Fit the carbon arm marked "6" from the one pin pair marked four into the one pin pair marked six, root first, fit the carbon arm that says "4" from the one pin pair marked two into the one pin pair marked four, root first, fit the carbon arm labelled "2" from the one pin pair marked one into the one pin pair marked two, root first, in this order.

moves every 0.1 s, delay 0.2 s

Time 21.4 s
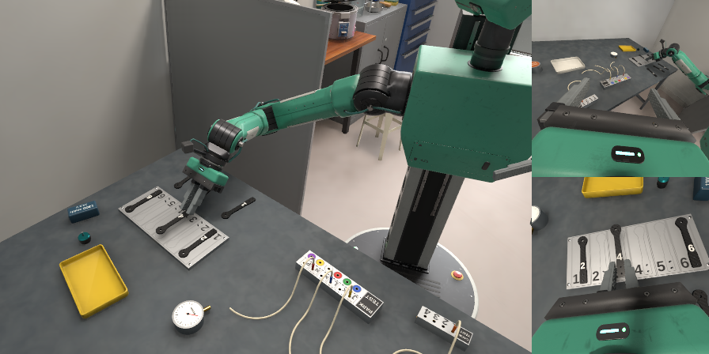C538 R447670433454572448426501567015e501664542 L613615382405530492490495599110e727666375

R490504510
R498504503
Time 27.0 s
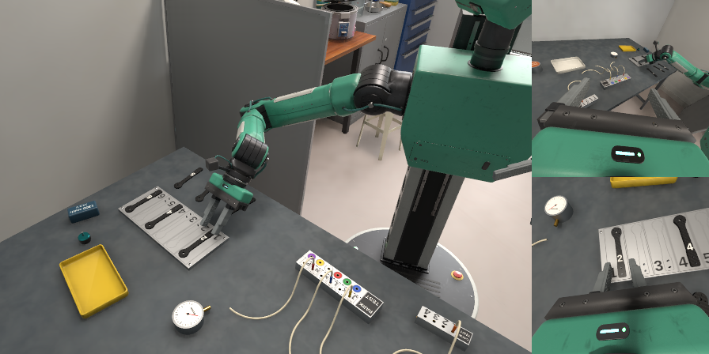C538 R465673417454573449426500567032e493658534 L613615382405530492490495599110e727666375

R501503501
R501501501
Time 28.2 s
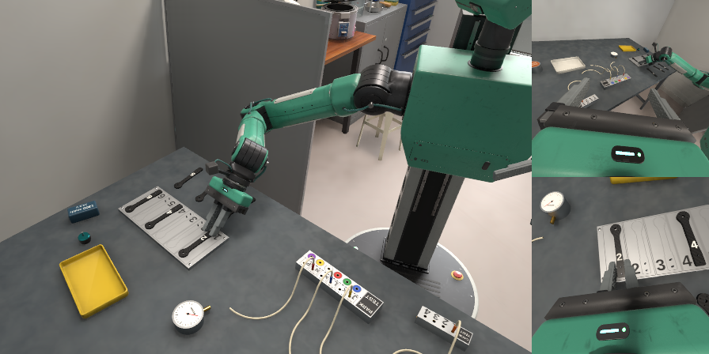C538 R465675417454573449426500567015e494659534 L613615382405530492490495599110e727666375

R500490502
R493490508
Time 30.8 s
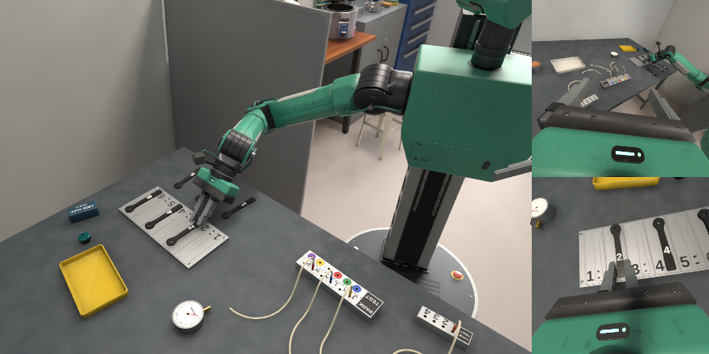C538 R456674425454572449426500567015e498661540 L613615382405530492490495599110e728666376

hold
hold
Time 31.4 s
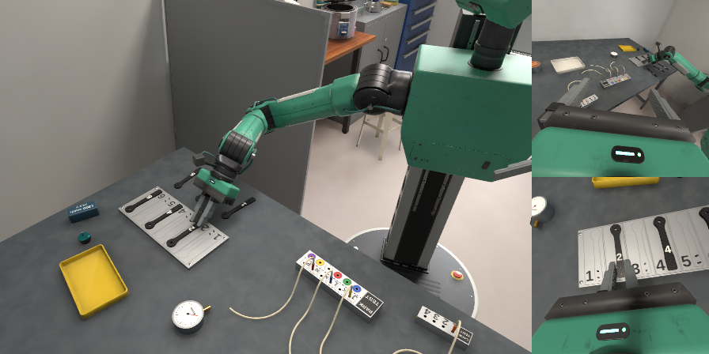C538 R456675425454573449426500567015e498662540 L613615382405530492490495599110e727666376

R501500501
R501502501
R501502501
hold
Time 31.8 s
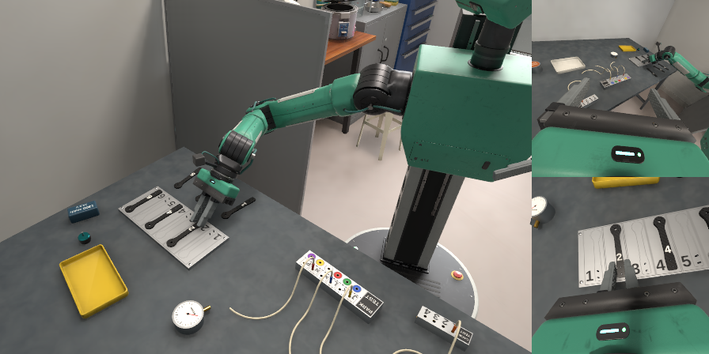C538 R456675425454572449426500567015e498662540 L613615382405530492490495599110e727666376

hold
R501501501500500500517
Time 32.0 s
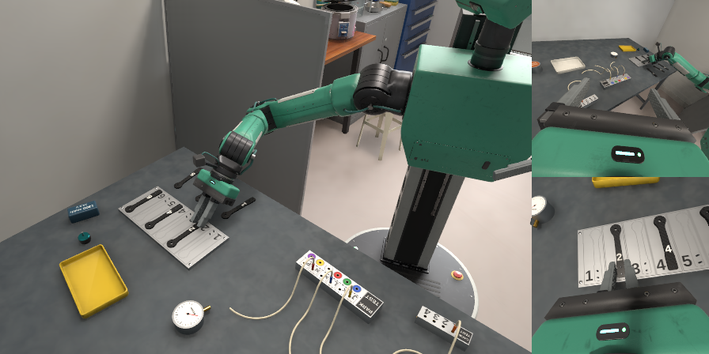C538 R456675425454572449426500567015e498662540 L613615382405530492490495599110e727666376

hold
hold
hold
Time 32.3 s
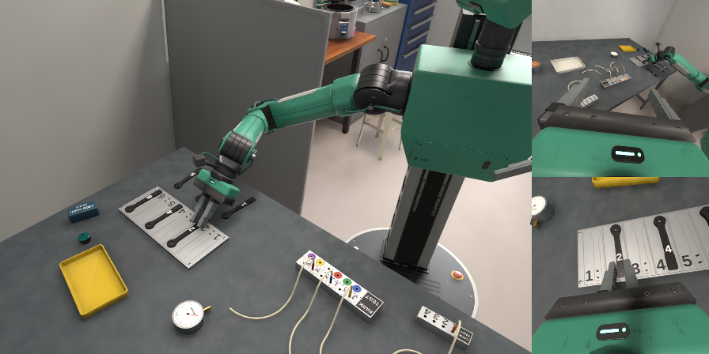C538 R456675425454572449426500567022e498662540 L613615382405530492490495599110e727666376

R502497499
R502490499
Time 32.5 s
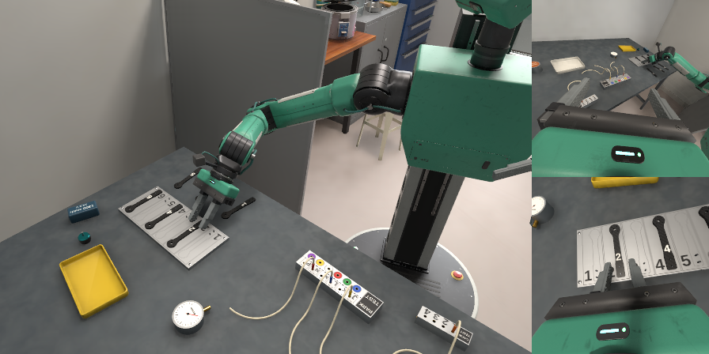C538 R456675425453572449426500567031e499662540 L613615382405530492490495599110e727666376

R502480501500500500540
R504472504500500500540
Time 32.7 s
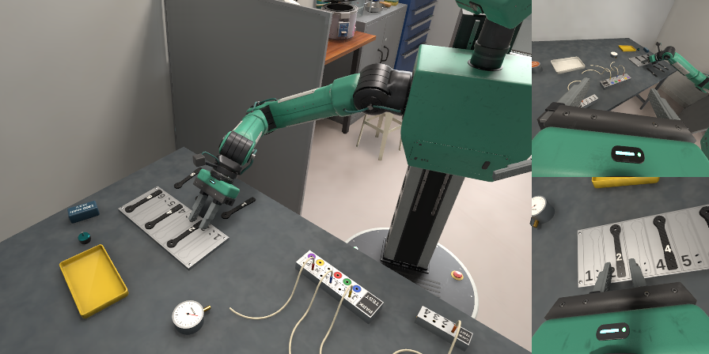C538 R456675425454572449426500567032e498662540 L613615382405530492490495599110e727666376

R507466508500500500540
R511461513500500500540
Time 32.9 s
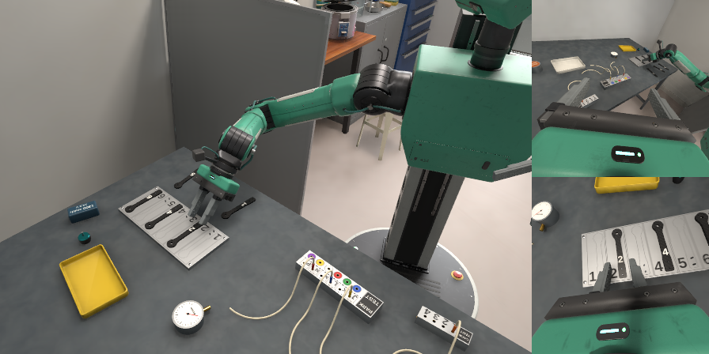C538 R457670425454572449426500567044e497661539 L613615382405530492490495599110e727666376

R516462516500500500537
R518467519
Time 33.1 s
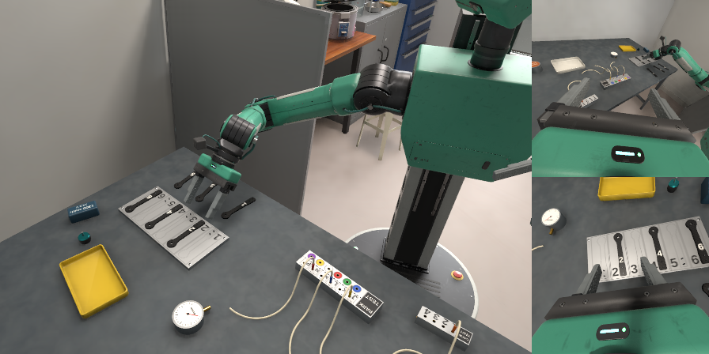C538 R458662427454572449426500567083e496659539 L613615382405530492490495599110e727666376

R516474518
R512483513
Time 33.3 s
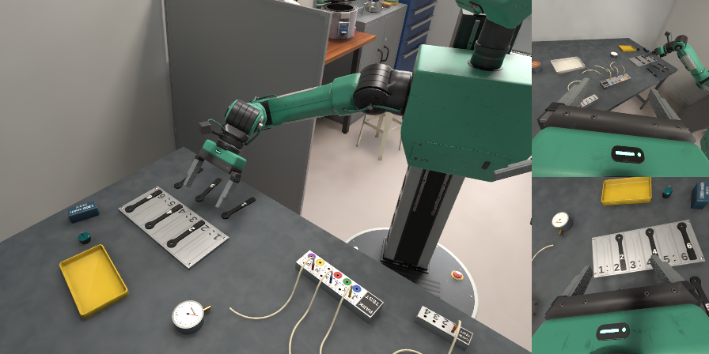C538 R462654431454572449426500567110e496658539 L613615382405530492490495599110e727666376

R507491507e499497502
R504496503
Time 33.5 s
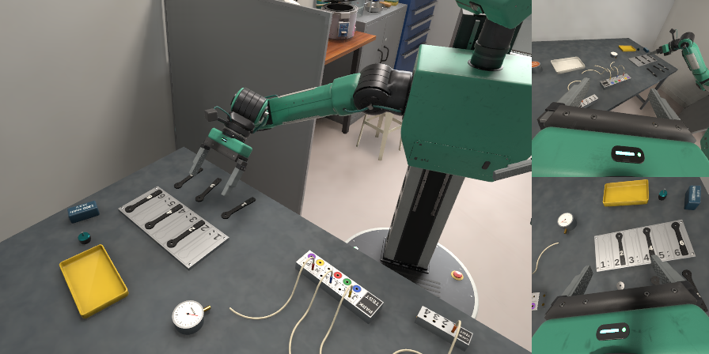C538 R465649434454572449426500567110e497659540 L613615382405530492490495599110e727666376

hold
hold
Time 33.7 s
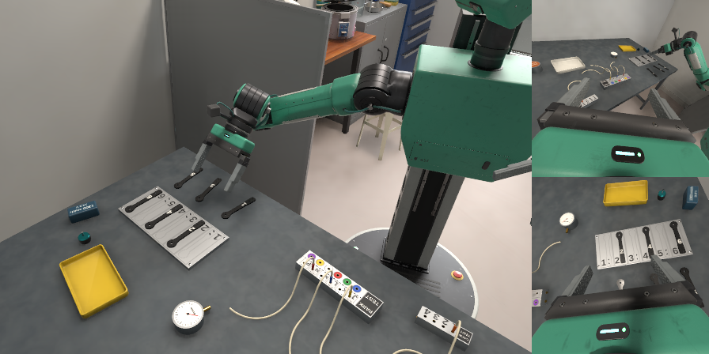C538 R466648435454572449426500567110e497659540 L613615382405530492490495599110e727666376

hold
hold
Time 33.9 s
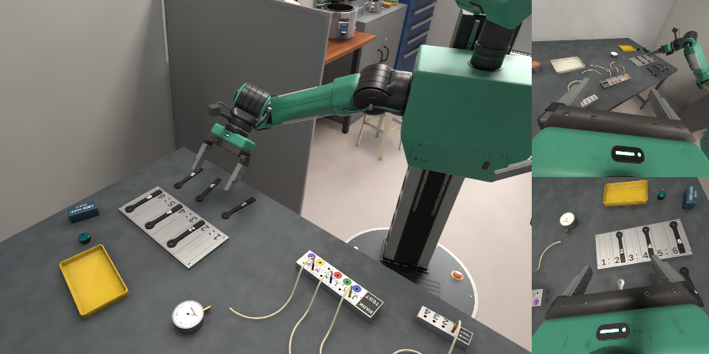C538 R466648435454572449426500567110e497659541 L613615382405530492490495599110e727666375

hold
hold
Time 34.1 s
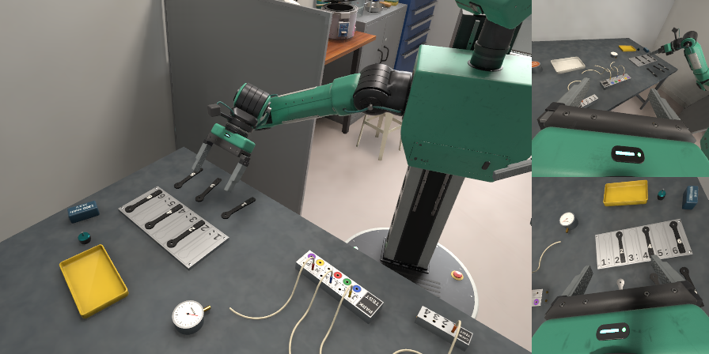C538 R466648435454572449426500567110e497659541 L613615382405530492490495599110e727666375

hold
hold
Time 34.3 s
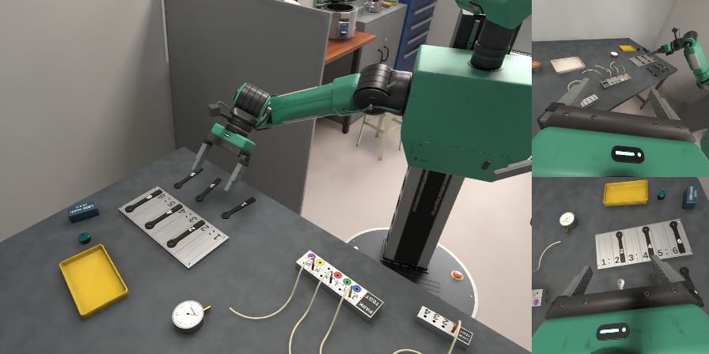C538 R466648435454572449426500567110e497658541 L613615382405530492490495599110e727666375

hold
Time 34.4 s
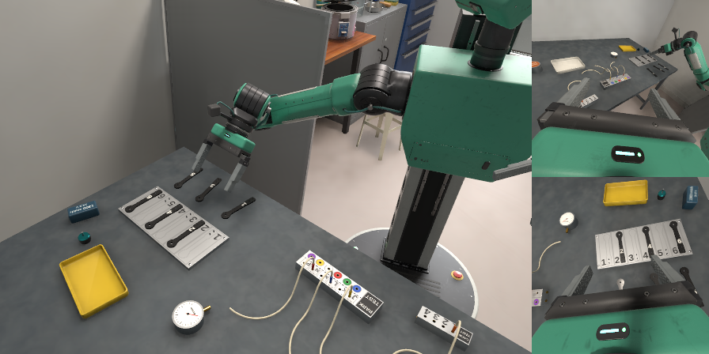C538 R466648435454572449426500567110e497658541 L613615382405530492490495599110e727666375

hold
hold
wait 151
done
